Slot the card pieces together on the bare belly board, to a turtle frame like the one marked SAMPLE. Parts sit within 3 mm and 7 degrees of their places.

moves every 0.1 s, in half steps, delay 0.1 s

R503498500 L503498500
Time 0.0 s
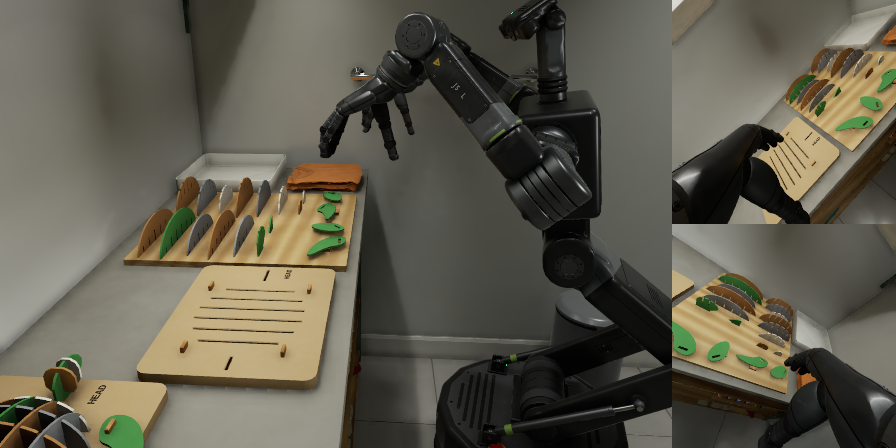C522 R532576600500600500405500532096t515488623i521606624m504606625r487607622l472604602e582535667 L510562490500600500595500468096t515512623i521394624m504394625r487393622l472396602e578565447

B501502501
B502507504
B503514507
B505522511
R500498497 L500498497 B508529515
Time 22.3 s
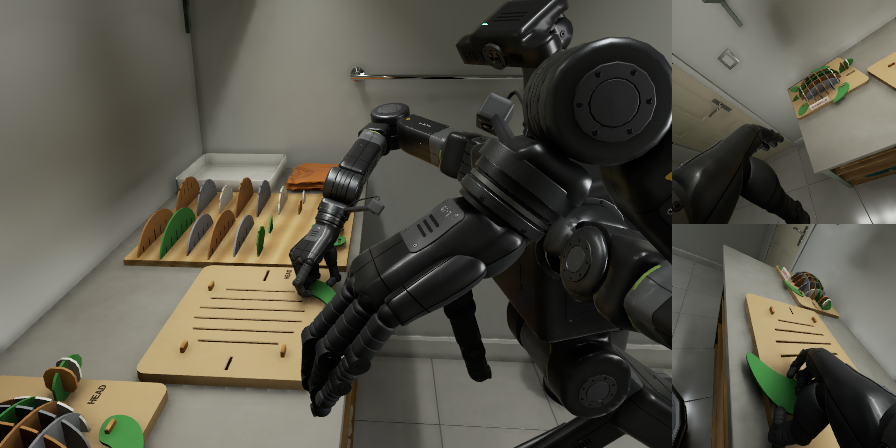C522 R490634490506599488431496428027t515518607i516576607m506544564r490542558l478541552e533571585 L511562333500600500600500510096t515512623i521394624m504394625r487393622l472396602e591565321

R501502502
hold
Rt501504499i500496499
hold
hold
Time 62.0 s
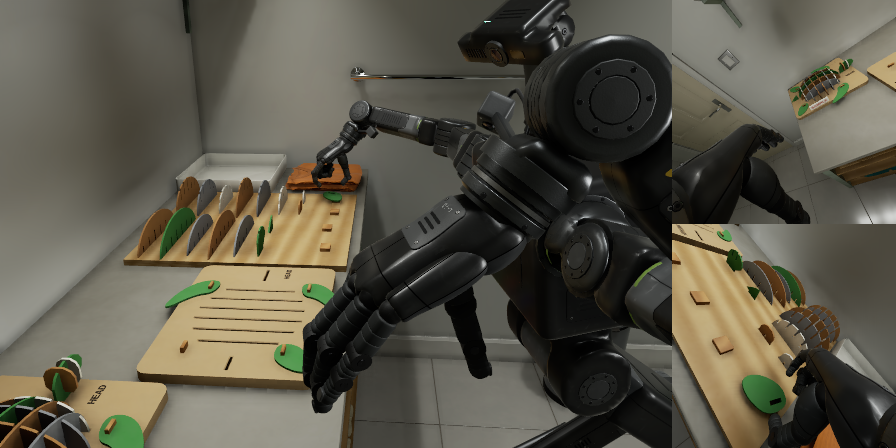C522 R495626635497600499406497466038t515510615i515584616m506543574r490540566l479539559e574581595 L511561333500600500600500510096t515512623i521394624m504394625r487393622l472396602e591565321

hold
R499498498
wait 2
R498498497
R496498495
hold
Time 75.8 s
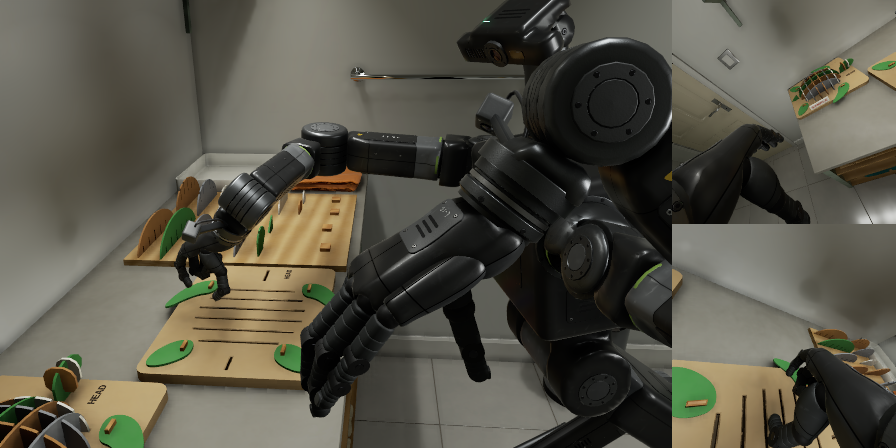C522 R438621470496600500419496559039t515510615i515585616m506543574r490540566l478539560e493570528 L510562333500600500600500510096t515512623i521394624m504394625r487393622l472396602e591565321

Rt498482506i501519503
Ri501510500
Rt502494500i501503500
Rt501497499
hold
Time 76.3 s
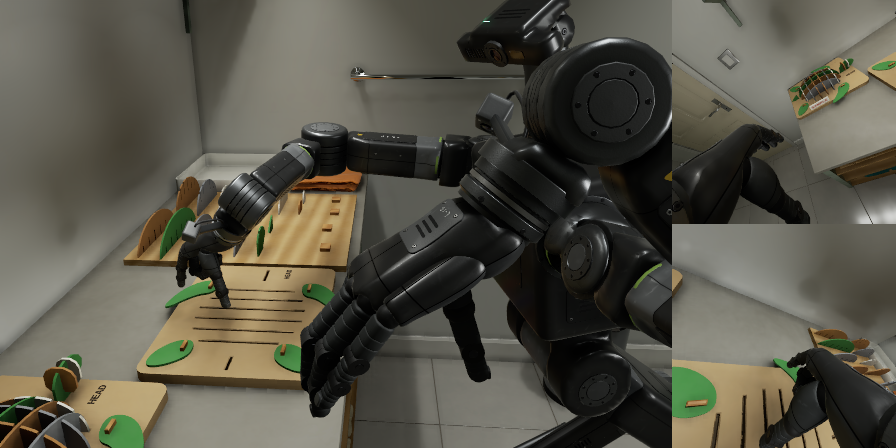C522 R438621470496600500419496559070t514489623i515606623m506543574r490540566l478539560e493570528 L510562333500600500600500510096t515512623i521394624m504394625r487393622l472396602e591565321

Rt500499500
R502494503t500506502i500498501
R502472513500498500500t500511502i500493502
R506452528500496500500t500512501i500489501e509470528
R513454562500492500500t500511500i500487501e518468561
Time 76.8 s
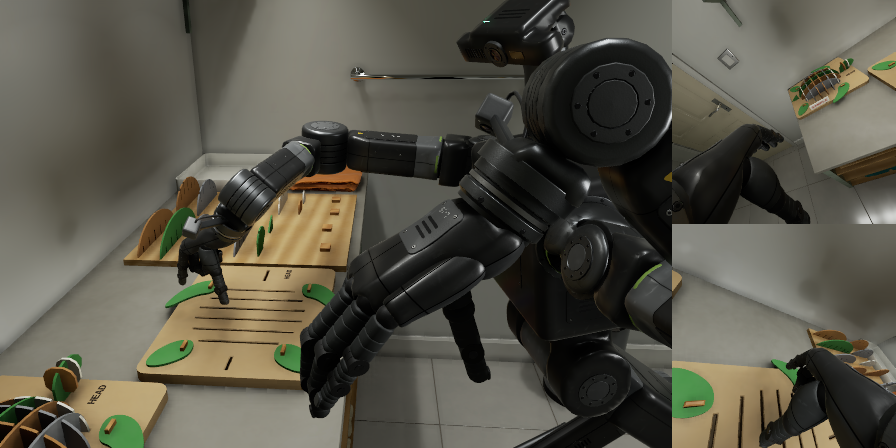C522 R438616472496600500418496558057t515498625i515598626m506543574r490540566l478539560e494567530 L510562333500600500600500510096t515512623i521394624m504394625r487393622l472396602e591565321

R520472595500490500500t500509499i500489499
R523486615501488502500t500510500i500489500
R522492621501486502500t500512500i500488500
R522496618501484502500t500512500i500487500
R522496618500486500500t500510500i500488500e569504608
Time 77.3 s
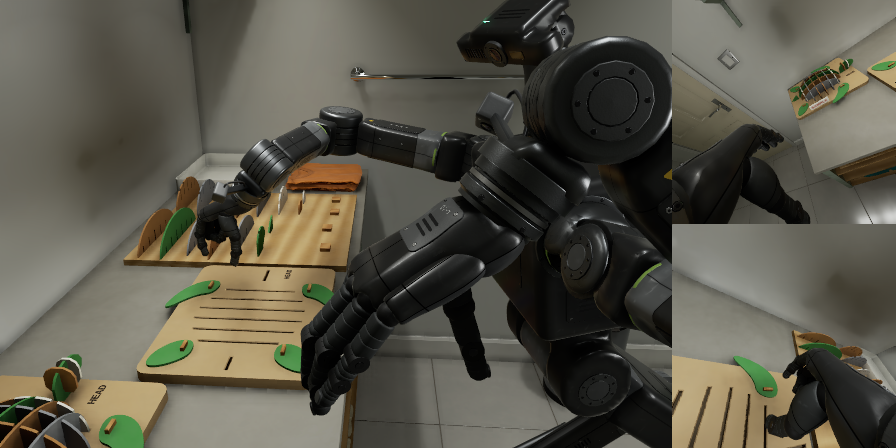C522 R442613495495600500413495550035t515512625i515581626m506543574r490540566l478539560e501566551 L511561333500600500600500510096t515512623i521394624m504394625r487393622l472396602e591565321

R524496617500486500500t500509500i500488500e575504599
R525494618501486502500t500509500i500490500e583504593
R523496619501486502500t500509500i500495500e588510586
R523494619501486502500t500501499i500497499e591514577
R525498618500486500500t501505498i501492498m500500497r500500498l500500498e595514569
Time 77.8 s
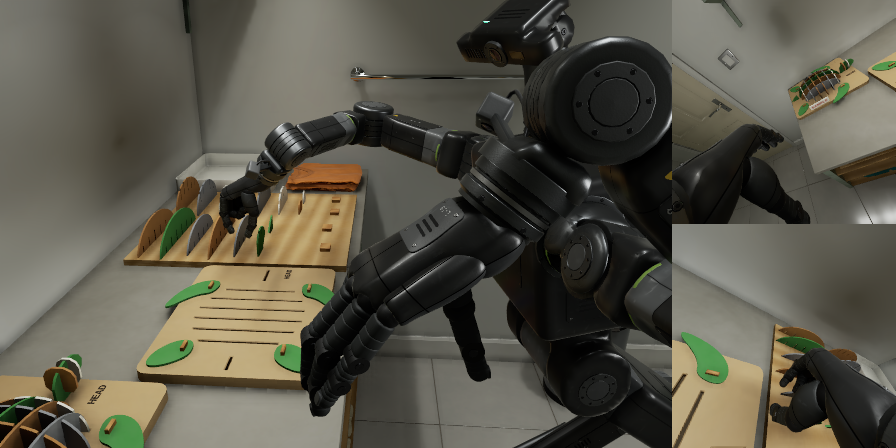C522 R448612527494600500407494537013t515526624i515566625m506543574r490540566l478539560e525568579 L511562333500600500600500510096t515512623i521394624m504394625r487393622l472396602e591565321

R522494618501486502500t500500499i499500500m500501500r499500500l501500500
R523494619501486502500t500505500i500498500m500500499r500500499l500500499
R525498618501486502500t500506499i500497499m500500497r500500497l500500498
R524496617501486502500l501500497
R521498616501486502500t500499501i500502501m500500502r500500502l500500501
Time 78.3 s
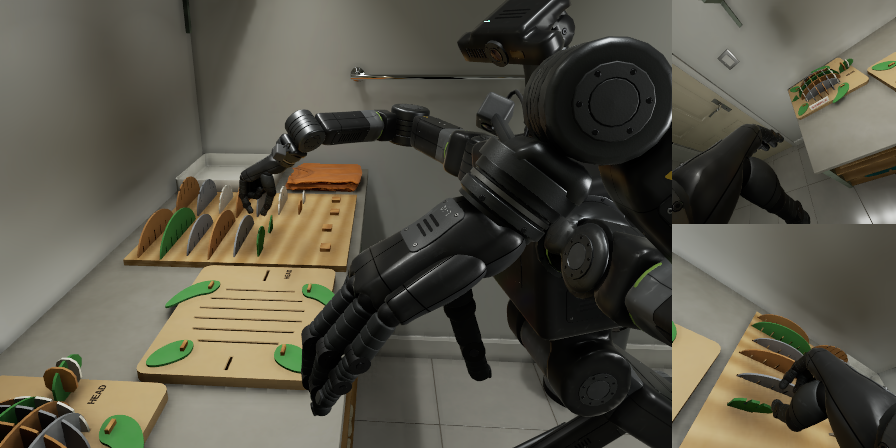C522 R453611553493600500404493527006t515531623i516561624m507543571r490540563l478539558e544571590 L511561333500600500600500510096t515512623i521394624m504394625r487393622l472396602e591565321

R519510610501486502500t500499501i500502501m500500503r500500503
R519528600501488502500t500502500i500498500m499500500r500501500l500501500
R514544569t500498500i499502500m500500501r500500501l500500501
R509552536502496499500t500497501
R503538510m500500502
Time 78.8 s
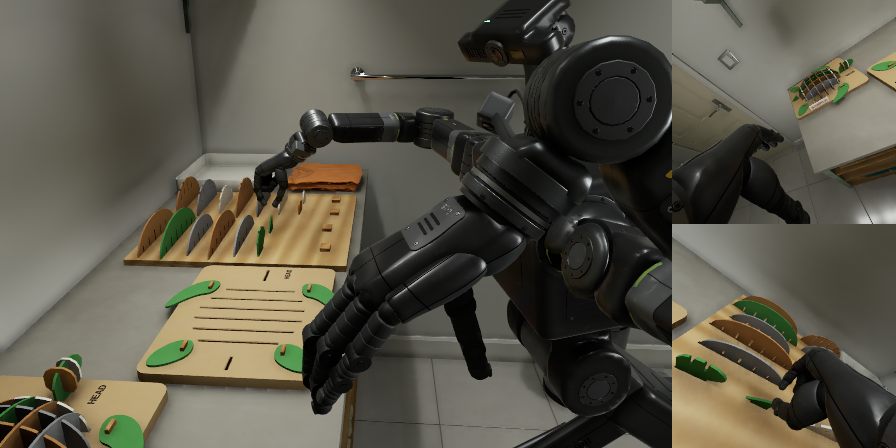C522 R457619576492600501402492517008t515530624i515563625m507543573r490540565l478539559e561575594 L511561333500600500600500510096t515512623i521394624m504394625r487393622l472396602e591565321

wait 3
R500498500
hold
R499500498
hold
hold
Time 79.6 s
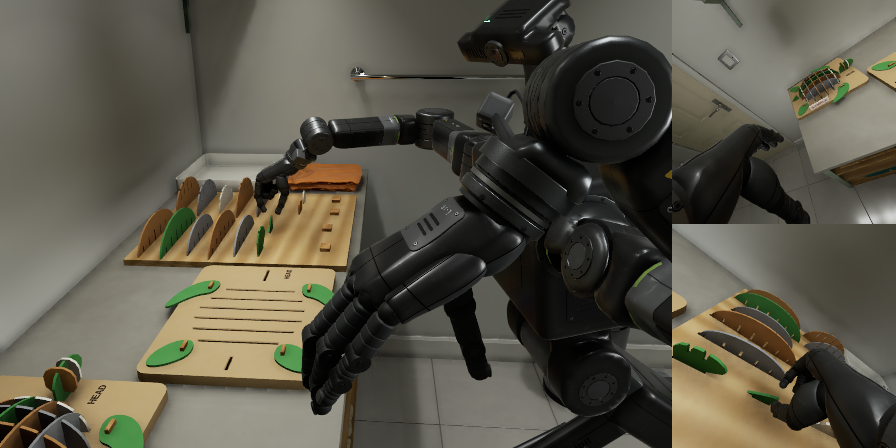C522 R457621576492600501402492517010t515528625i515564625m506543574r490540566l478539560e560575594 L511561333500600500600500510096t515512623i521394624m504394625r487393622l472396602e591565321

R499498498
hold
R500498500
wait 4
R502512499t500507500i500497501
R503526500500500503500
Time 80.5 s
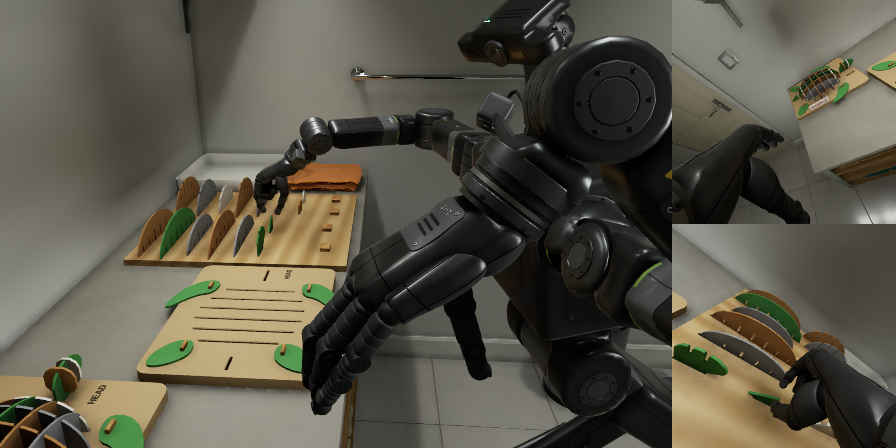C522 R457621576492600501402492517010t515528625i515564625m506543574r490540566l478539560e560575594 L511561333500600500600500510096t515512623i521394624m504394625r487393622l472396602e591565321

R501536502t500507500i501495500
R501532502t500506500i501493500
R500524500t500505500i501493500
R500516500t500505500i501494500
Rt500504499i501494499
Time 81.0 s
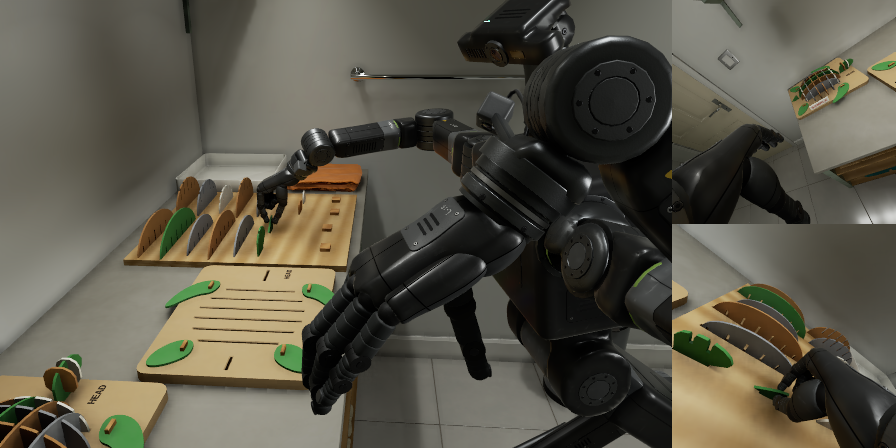C522 R457628576491600501402491517000t515538625i516557626m506543574r490540566l478539560e561575594 L511561333500600500600500510096t515512623i521394624m504394625r487393622l472396602e591565321

R500502500t500505498i501494498m500500499r500500499l501500499
Rt501508497i501492497m500500497r500500497l501500497
hold
Rt501508497i501492497m500500497r500500497
R500496500m500500497r500500497l500500498
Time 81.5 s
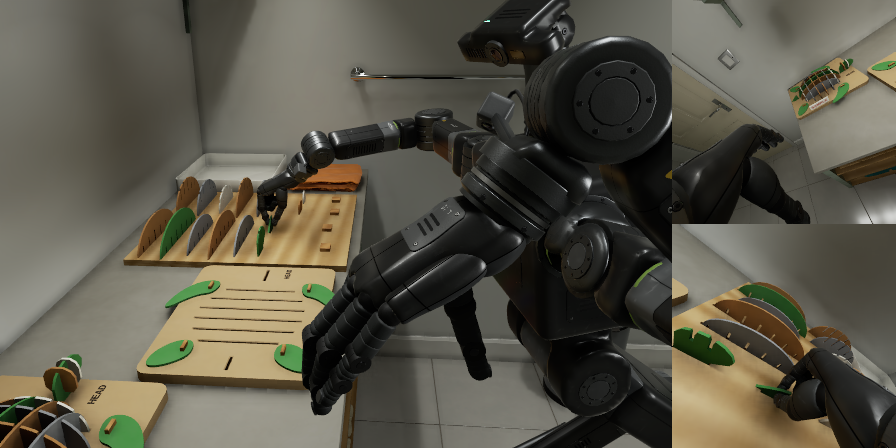C522 R457629576491600501402491517000t515540624i516554626m506543571r490540563l479539557e561575594 L511561333500600500600500510096t515512623i521394624m504394625r487393622l472396602e591565321

R500474500t501508498m500500497l500500498
R500448497m500500497r500500497l500501498
R501420487m500500497l501501498
R500408470
R499418441497500500500m500501497r500501498l500501498
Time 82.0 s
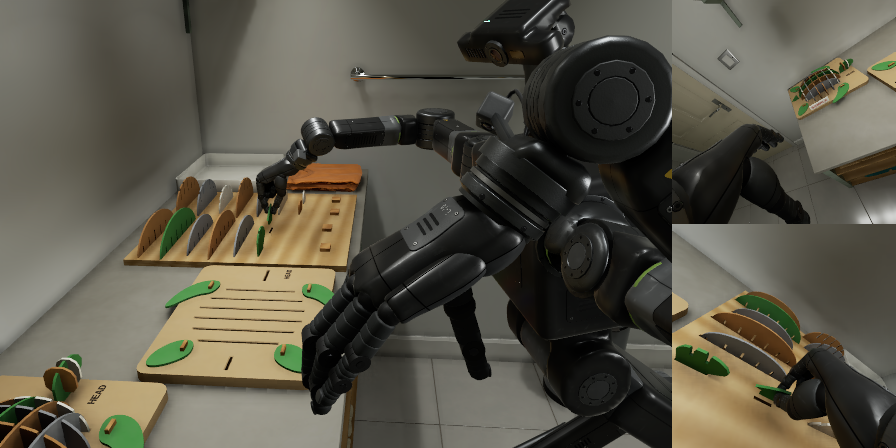C522 R457616574491600501402491517000t515540625i516554626m506544567r490540559l479540554e560574594 L511561333500600500600500510096t515512623i521394624m504394625r487393622l472396602e591565321

R498442412
R498468392494500499500
R497486385r499502499e450486490
R497498385494500499500e445486486
R499500384496500501500e439482481
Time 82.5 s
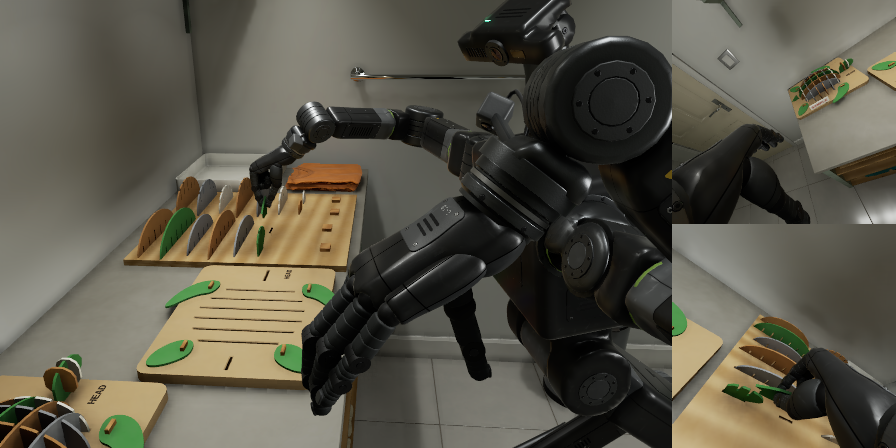C522 R457608552491600498402491517000t515540625i516554626m506545565r490542558l478541552e552573593 L511561333500600500600500510096t515512623i521394624m504394625r487393622l472396602e591565321

R500504386494500499500
R499500384
R499500384494498499500
R497500385493500500500
R499500387e422484451
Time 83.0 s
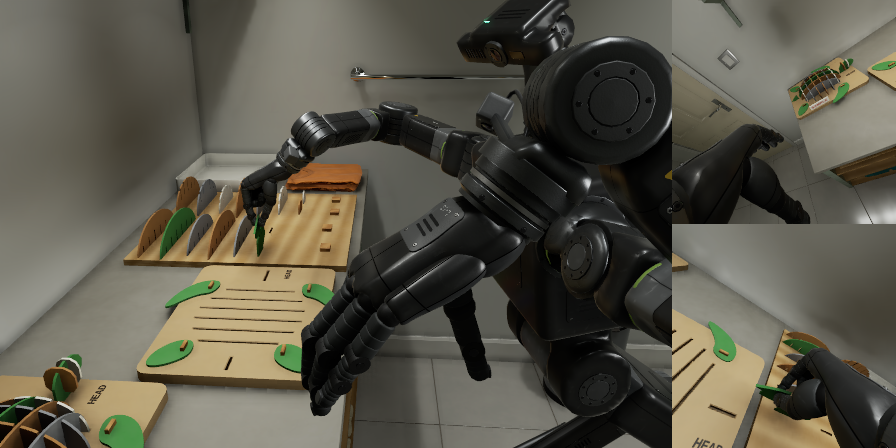C522 R457608523491599493402492517000t515540625i516554626m506545565r490542557l478541552e536569586 L511561333500600500600500510096t515512623i521394624m504394625r487393622l472396602e591565321

R499500387496500501500e420482442
R500498386496498501500e422486438
R500500386494500502500e423490430
R499500387494500502500e427490425
R499500387496500501500e429490413
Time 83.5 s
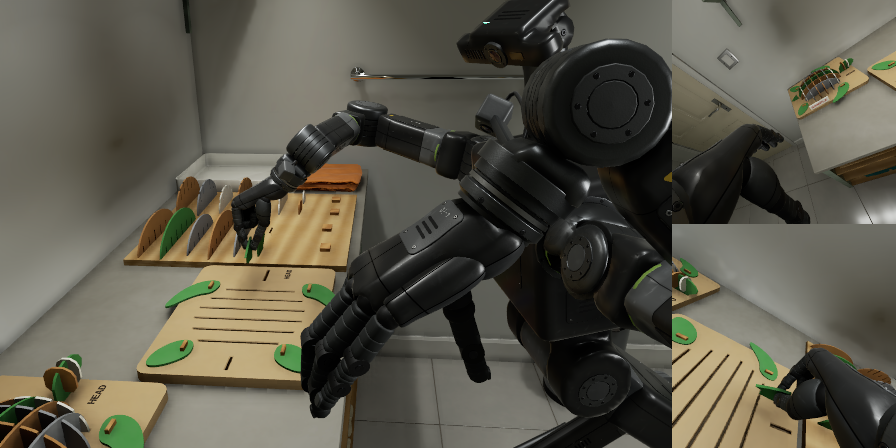C522 R456609494490599489402492518000t515540625i516554626m506545565r490542557l478541552e516566571 L510562333500600500600500510096t515512623i521394624m504394625r487393622l472396602e591565321

R499502387494500499500e435494411
R500500386e441494409
R500498386494500502500e447496405
R500500388494500502500e454500400
R501500390494500502500e462498401
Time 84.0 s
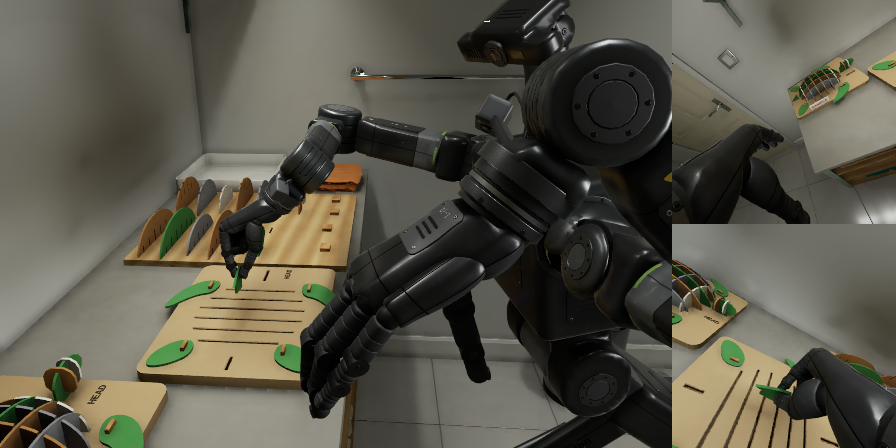C522 R456609465490598485402493518000t515540625i516554626m506545565r490542557l478541552e500564549 L510562333500600500600500510096t515512623i521394624m504394625r487393622l472396602e591565321

R501502390496500501500
R500514396496500501500
R500530408496500501500
R501546440496500501500
R501548472e494524472
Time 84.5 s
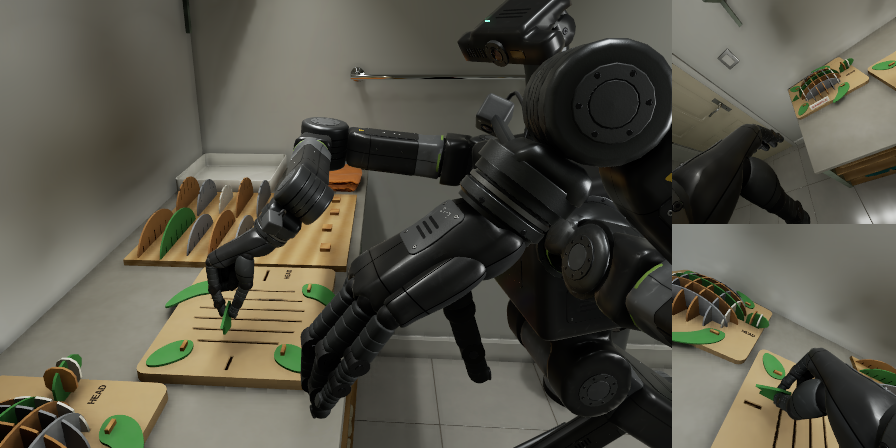C522 R456614439490598482402493519000t515540625i516554626m506545565r490542557l478541552e493566524 L510562332500600500600500510096t515512623i521394624m504394625r487393622l472396602e591565321

R501534492
R502512499
hold
hold
hold
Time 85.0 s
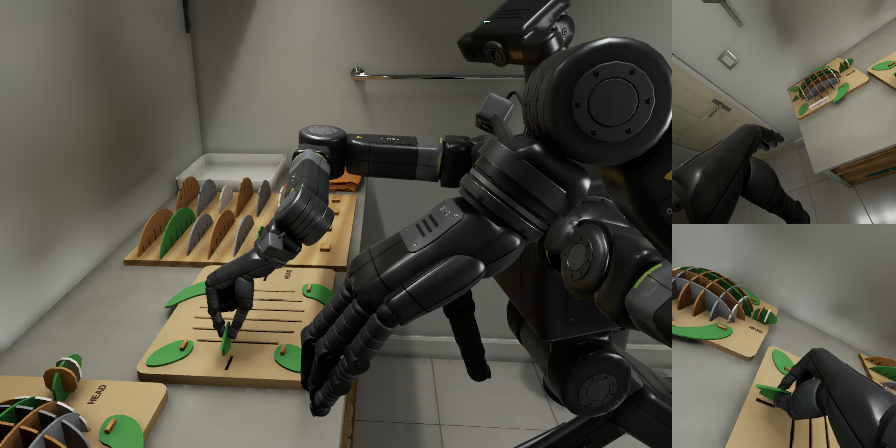C522 R456620437490598481402493519000t515540625i516554626m506545565r490542557l478541552e492570521 L511562333500600500600500510096t515512623i521394624m504394625r487393622l472396602e591565321

hold
hold
R504498505
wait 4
R501496502
hold
hold
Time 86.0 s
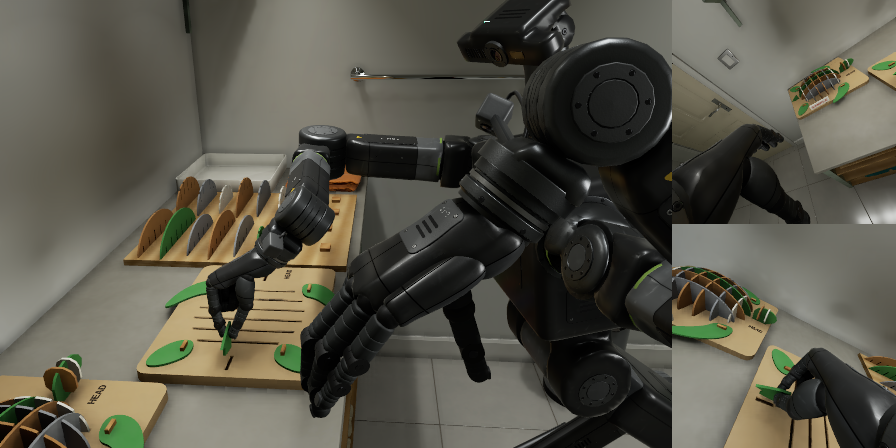C522 R456620437490598481402493519000t515540625i516554626m506545565r490542557l478541552e492570521 L510562333500600500600500510096t515512623i521394624m504394625r487393622l472396602e591565321

hold
R501508502500498500500
R500516503
R501520504499498498500
R501516504
R501512502500500500500
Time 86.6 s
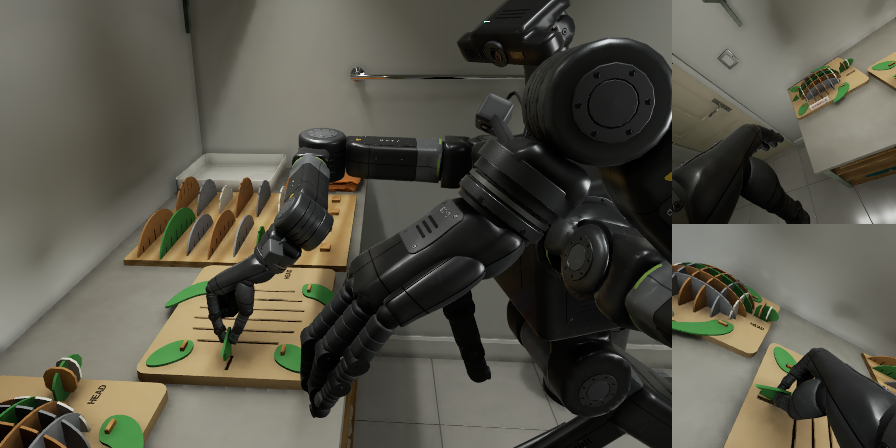C522 R456623437491598481402494518000t515540625i516554626m506545565r490542557l478541552e492571521 L510562333500600500600500510096t515512623i521394624m504394625r487393622l472396602e591565321

R501510502
R501508502
R502508503
R502506506
R502502506503500500500
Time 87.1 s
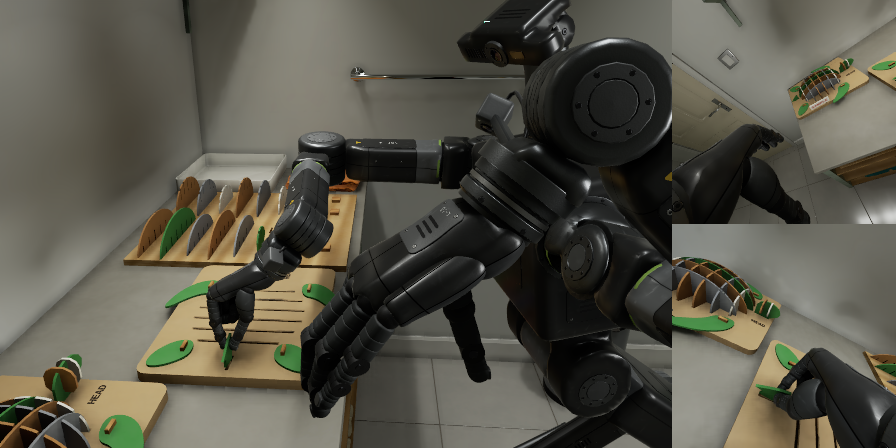C522 R455626437491598481402494518000t515540625i516554626m506545565r490542557l478541552e492573521 L510562333500600500600500510096t515512623i521394624m504394625r487393622l472396602e591565321

R502502499516500498500
R500506490530500497500
R501510487530500497500e498482437
R501512492522500499500
hold
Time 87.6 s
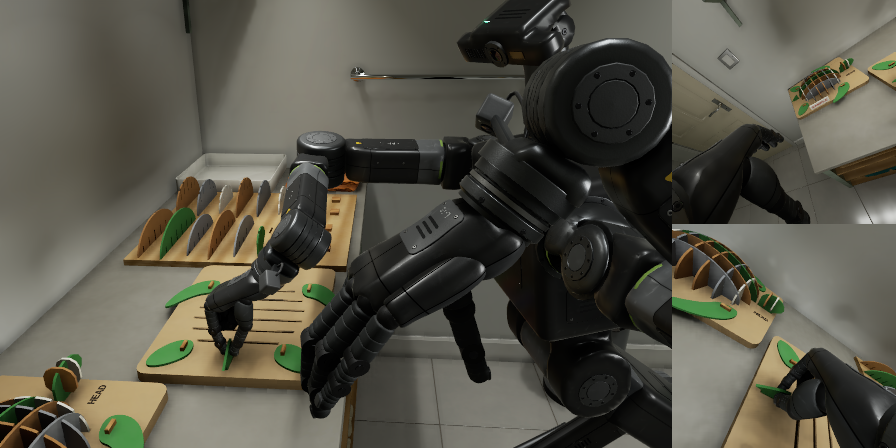C522 R455628436492600499402492516000t515540625i516554626m506545565r490542557l478541552e492571511 L510562332500600500600500510096t515512623i521394624m504394625r487393622l472396602e591565321

R501502502503500500500
R502500503
hold
hold
R501500502t501504499i501496499
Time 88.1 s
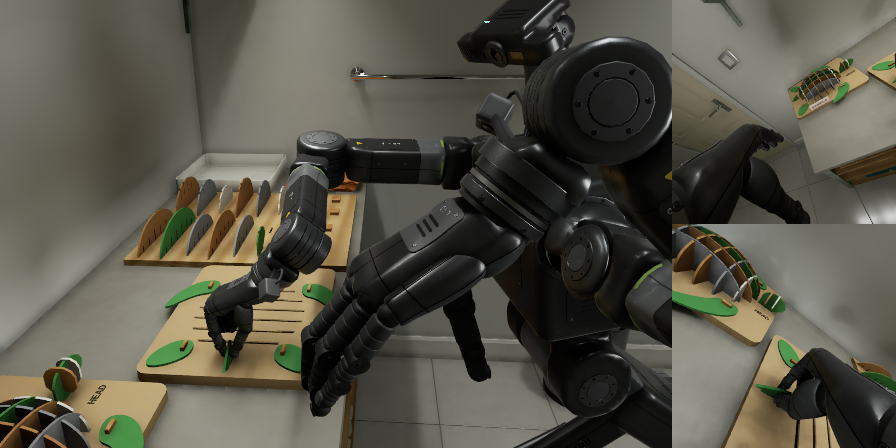C522 R455628436492600501402492516000t515540625i516554626m506545565r490542557l478541552e492571511 L511562333500600500600500510096t515512623i521394624m504394625r487393622l472396602e591565321

R501502502t500499500i500499500
Ri500501500
R501500502t500498500i500501500
Rt500498500i500502500
R501490502t500497500i499503500
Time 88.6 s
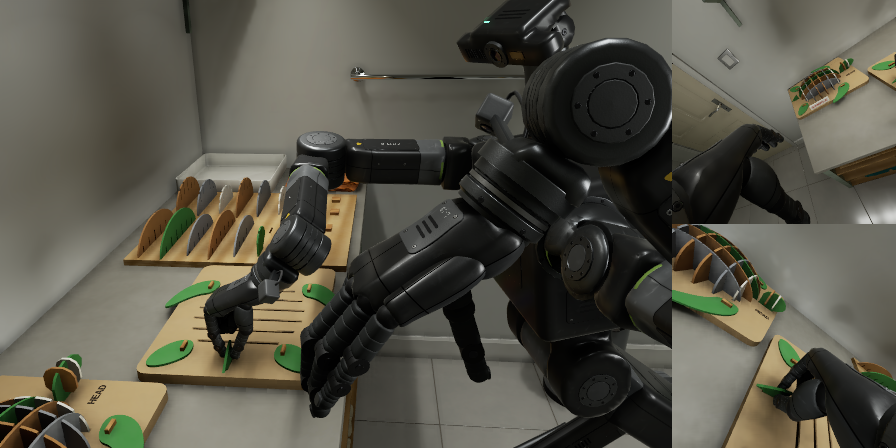C522 R455629436492600501402492516000t515538625i516556626m506545564r490542557l478541552e492571511 L510562333500600500600500510096t515512623i521394624m504394625r487393622l472396602e591565321

R502470503t500492500i499508500m500500502r500499502l500499502
R503450510t500492500i499508500r500497504l501498503
R502452546m500498505r500498506l501498503
R502468583m500499504l501498503e505478578
R500484612m500500503r500501503l500500502e511484599
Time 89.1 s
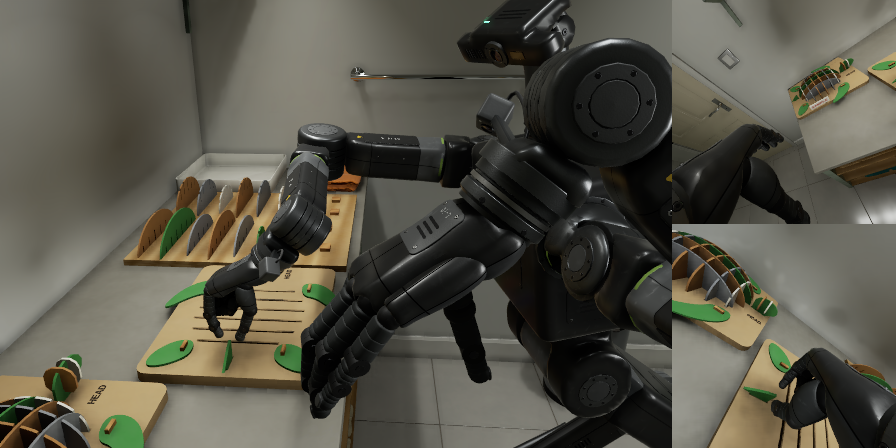C522 R455621441492600501402492516009t515529625i515564626m506543568r490540562l479539556e492568514 L511562332500600500600500510096t515512623i521394624m504394625r487393622l472396602e591565321

R500490619m500500502r500500502l500500502e518490606
R500492619m500500502r500500502l500500502e526496610
R500492619m500500502r500500502e535496611
R502492620m500500502l500500502e542498608
R502494620m500500502e549502603
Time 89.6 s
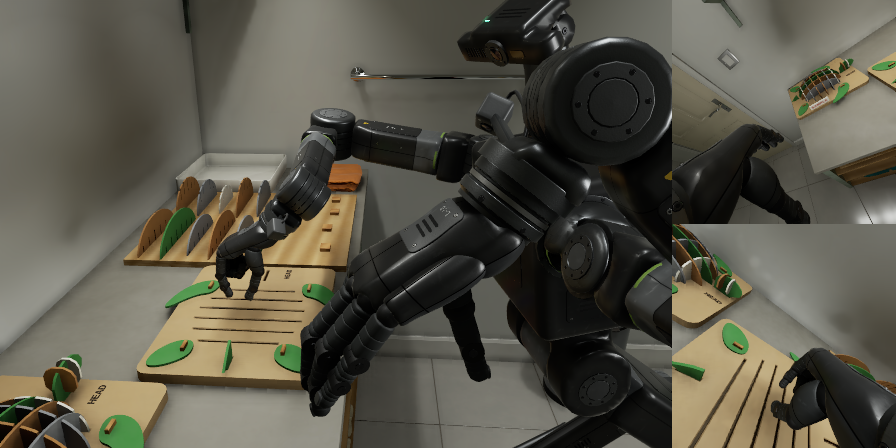C522 R455619473492600501402492516010t515529625i515565626m506543572r490540566l478538559e499565547 L510562333500600500600500510096t515512623i521394624m504394625r487393622l472396602e591565321

R500492619m500500502e556502600
R500492619e564504597
R500492619e570504592
R500492619e576508586
R502492620e581508580
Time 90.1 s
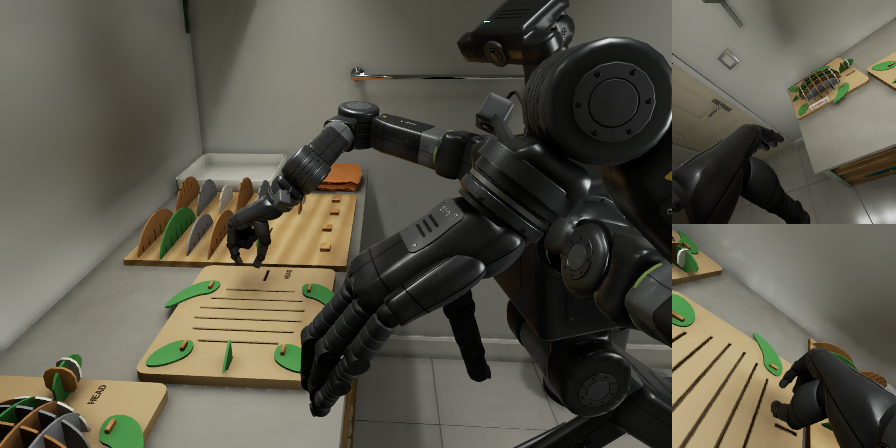C522 R455618499492600501402492516010t515529625i515565626m507543574r490540566l478539560e512566566 L511562333500600500600500510096t515512623i521394624m504394625r487393622l472396602e591565321

R500490622e585508572
R500494619
R502494618
R503496615500502500500
R501492606
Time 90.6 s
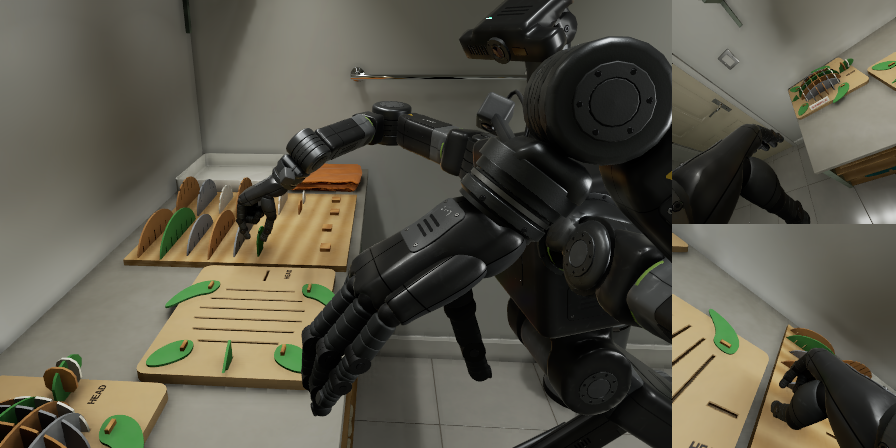C522 R455616528492600501402492516010t515529625i515565626m507543574r490540566l478539560e532569584 L511562333500600500600500510096t515512623i521394624m504394625r487393622l472396602e591565321

R500494587
R500496564501500502500
R500496534
hold
R500498503
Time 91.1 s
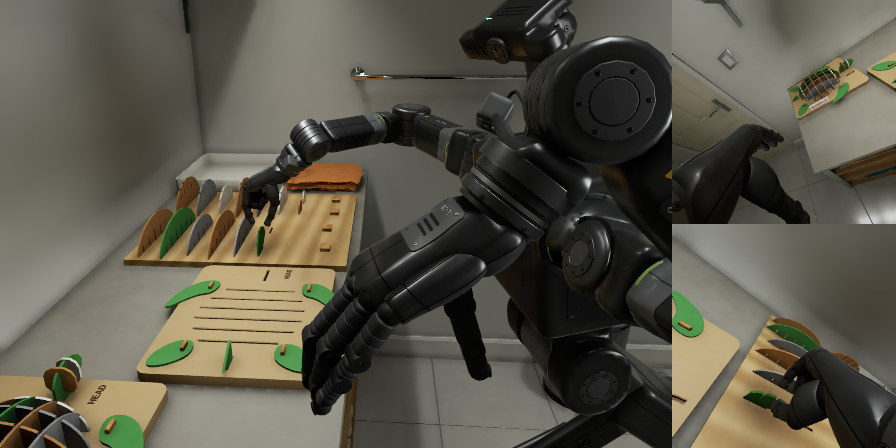C522 R455615545491600501402491517010t515529625i515565626m507543574r490540566l478539560e545571590 L511561333500600500600500510096t515512623i521394624m504394625r487393622l472396602e591565321

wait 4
R502500499
R500500497
hold
hold
hold
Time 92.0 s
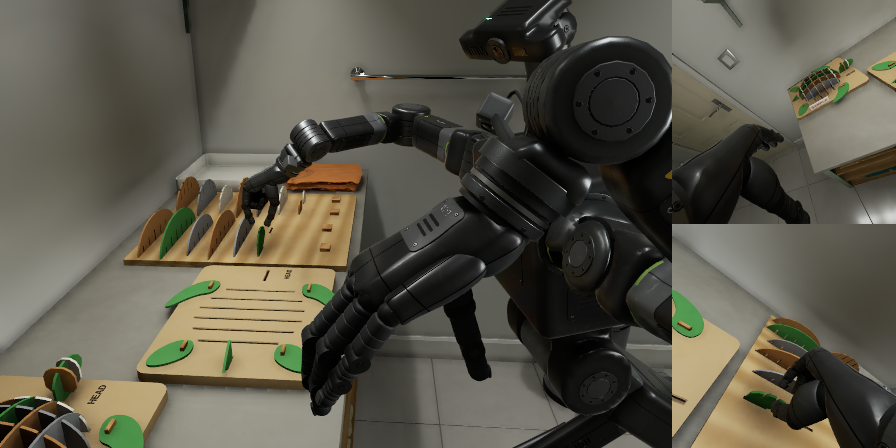C522 R454616545491600501402491517010t515529625i515565626m507543574r490540566l478539560e545571590 L511561333500600500600500510096t515512623i521394624m504394625r487393622l472396602e591565321

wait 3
R501510502t500506500i500493500
R501524502
R501532502499500498500t500506500i501493500
R500528500t500506499i501492499
R500522500t500506499i501493499
R500514500t500505500i501494500
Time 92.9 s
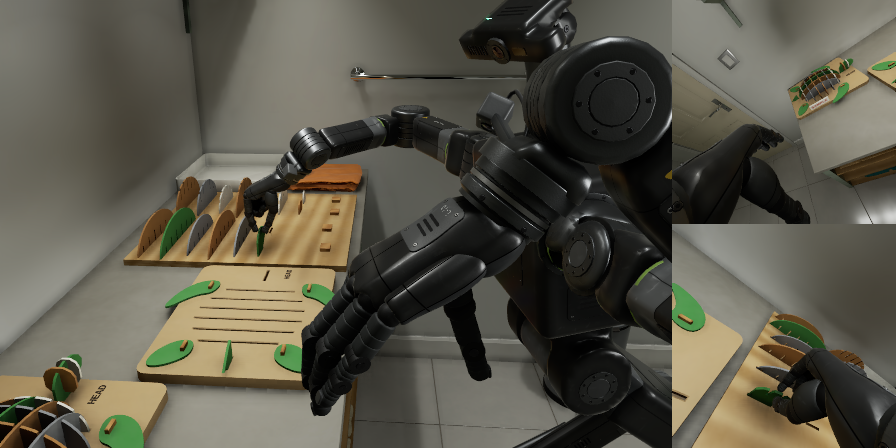C522 R454621545492600501402492517000t515537624i516555626m507543574r490540566l478539560e545572590 L511561333500600500600500510096t515512623i521394624m504394625r487393622l472396602e591565321

Rt500500499i500498500
Rt501504498i501494497m500500499r500500499l501501499
R501502502t501506498i501492497m500500497r500500497l501501497
Rt501510498
Rt501510498m500500497r500500497l501500497
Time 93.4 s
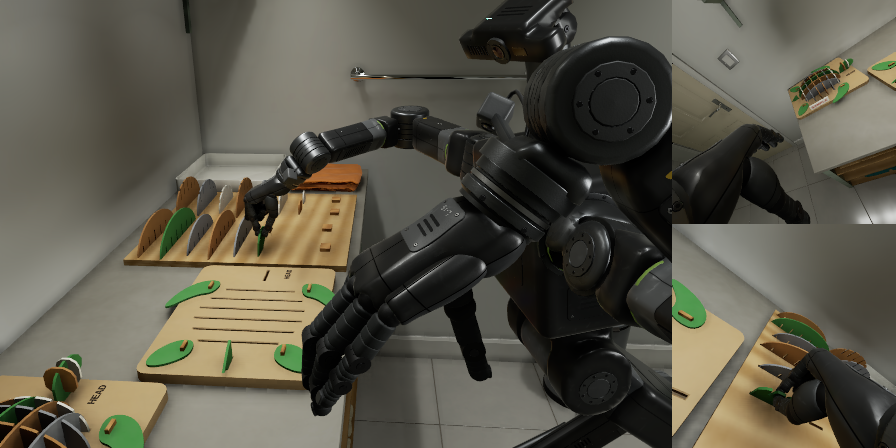C522 R454623545492600501402492517000t515536624i517550625m507543573r490540565l479539559e545573590 L511561333500600500600500510096t515512623i521394624m504394625r487393622l472396602e591565321

R500496500m500500497r500500497l500500498
R500476500m500500497l500500498
R501452494m500500497r500500497l500500498
R506438468506500501500
R513440436512500499500m500500497r500501498l500501498e453474480
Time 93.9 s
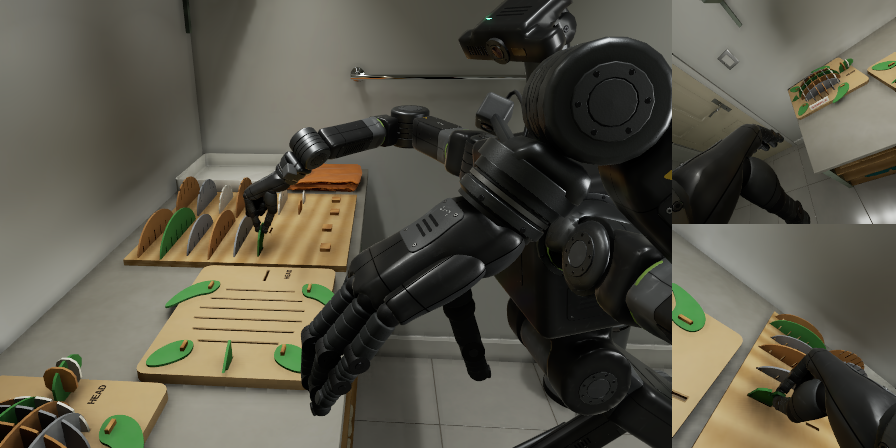C522 R454619544492600501402492517000t515536625i517550625m507543568r490540561l479540555e545572590 L511561333500600500600500510096t515512623i521394624m504394625r487393622l472396602e591565321

R517456405516500498500e431468467
R519472391519500499500e416464453
R521482383519500499500t502510497i501496499m500501499r500501499l500501499
R521492390519500499500
R517510415513500498500
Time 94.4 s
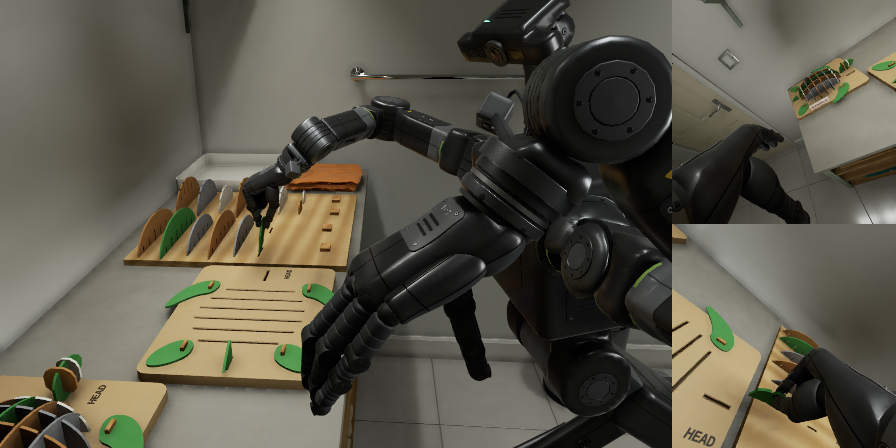C522 R459609520492599515402490516000t515536625i517551625m507544565r490541558l478541553e524564577 L511561333500600500600500510096t515512623i521394624m504394625r487393622l472396602e591565321

R511528445509500498500
R506526478
hold
R501500502
R501498502
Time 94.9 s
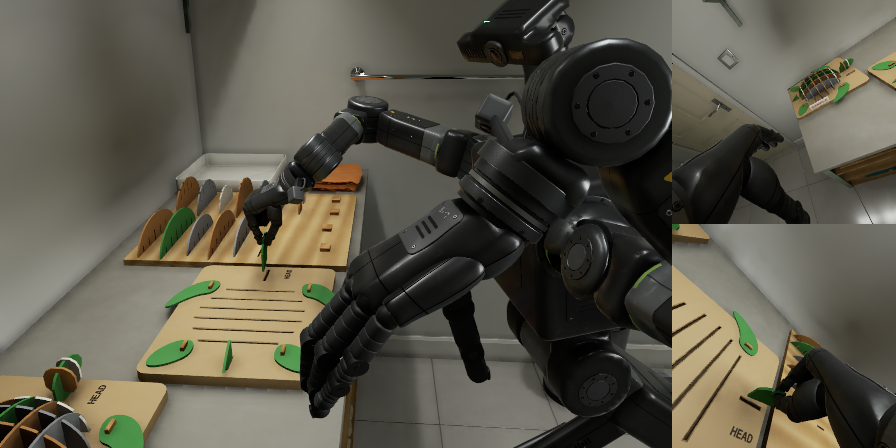C522 R461613511493598520402490515000t515537625i517552626m507544564r490542558l478541552e517564572 L510562333500600500600500510096t515512623i521394624m504394625r487393622l472396602e591565321

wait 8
R502498503
hold
hold
hold
R500498503502506496500
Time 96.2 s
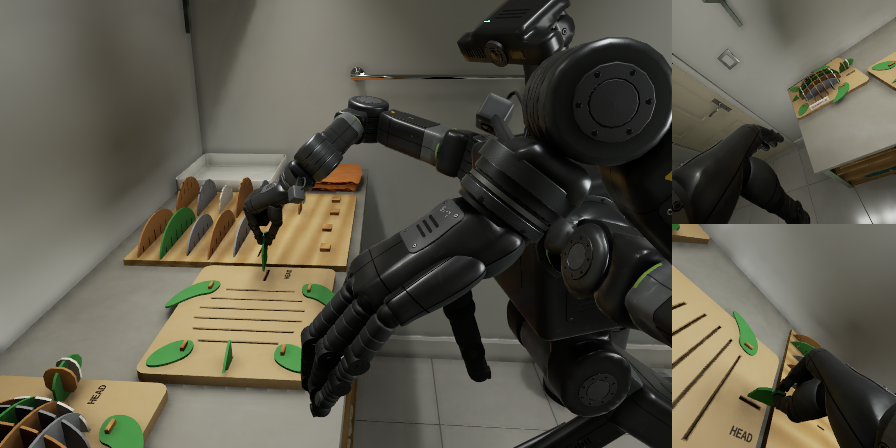C522 R461613511493598520402490515000t515537625i517552626m507544564r490542558l478541552e517564572 L511562333500600500600500510096t515512623i521394624m504394625r487393622l472396602e591565321

R500498503504512492500
R500504500t503509497r500501499
R500514500e494498495
R501518502
R502516503
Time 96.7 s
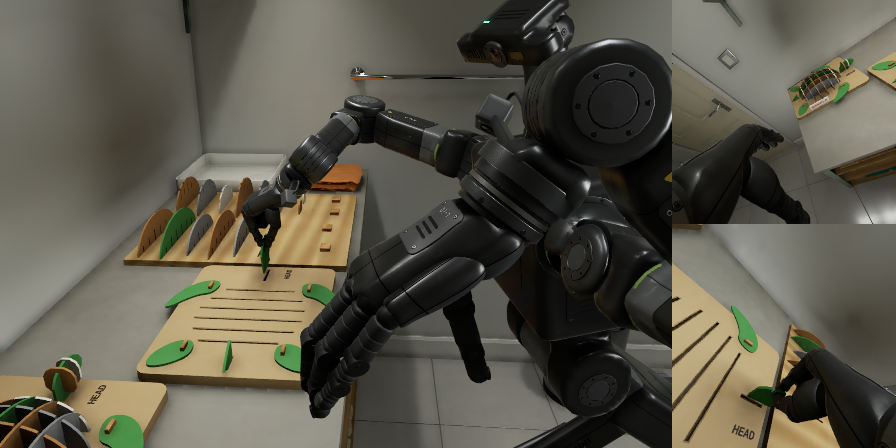C522 R461615511498597522402493520000t516538624i517552626m507544564r490542557l478541552e515563569 L510562333500600500600500510096t515512623i521394624m504394625r487393622l472396602e591565321

R502512503
R501512502
R501512502
R501512502
R502508499
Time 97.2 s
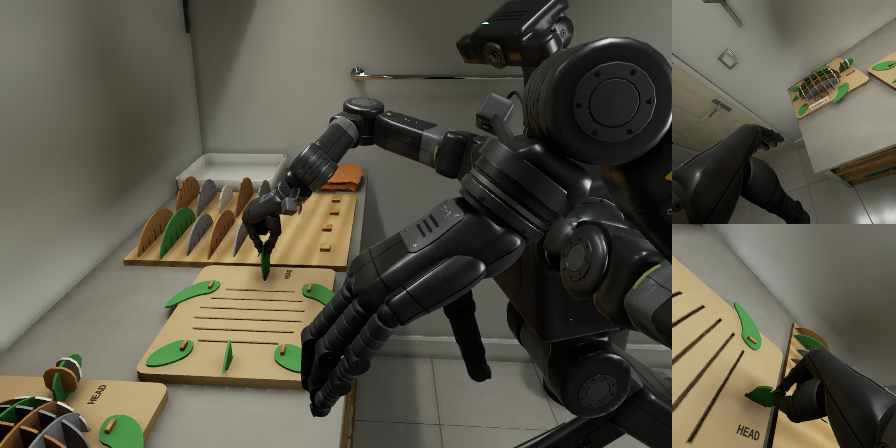C522 R461618511498597522402493520000t516538624i517552626m507544564r490543557l478541552e514564569 L511562333500600500600500510096t515512623i521394624m504394625r487393622l472396602e591565321

R502504499497500500500
R502504509484502502500
R503510520470502503500
R505514524468500504500
R504516519477500502500
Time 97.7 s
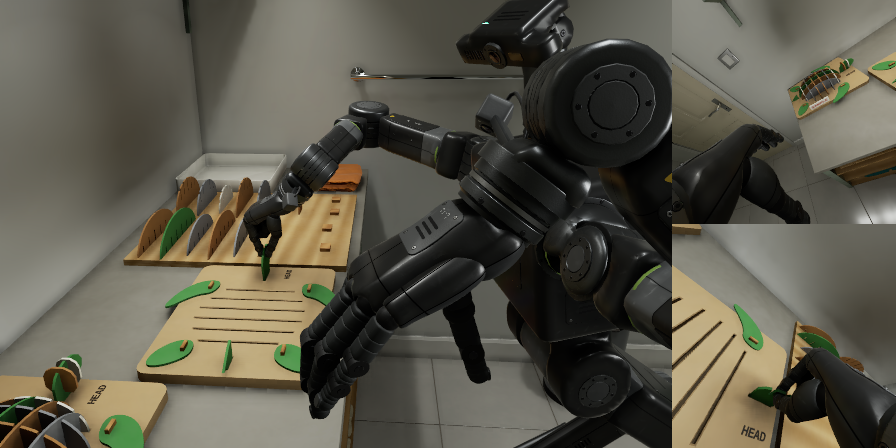C522 R461620512497599510403495522000t516538624i517552626m507544564r490543557l478541552e518567573 L511562332500600500600500510096t515512623i521394624m504394625r487393622l472396602e591565321

hold
hold
hold
R502502503500500500500
hold
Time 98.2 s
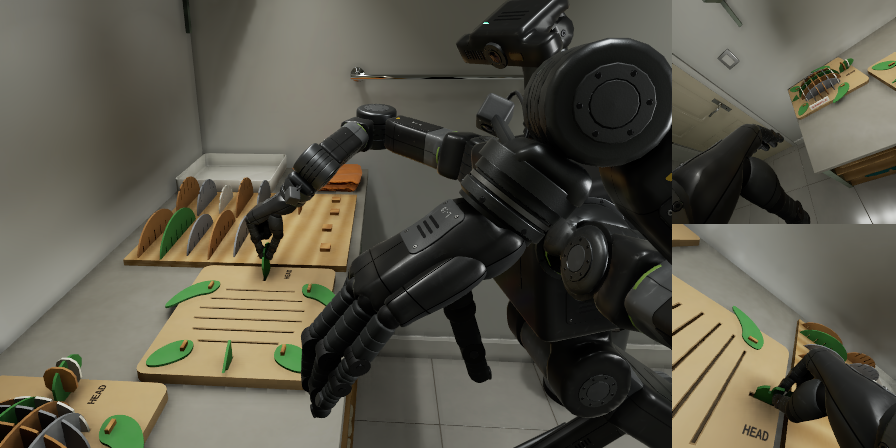C522 R461622513496600503403496522000t517538624i517553626m507544564r490543557l478541552e523569578 L511562333500600500600500510096t515512623i521394624m504394625r487393622l472396602e591565321

R501502504t500508498i501493498
hold
hold
hold
R501484504
R502466503
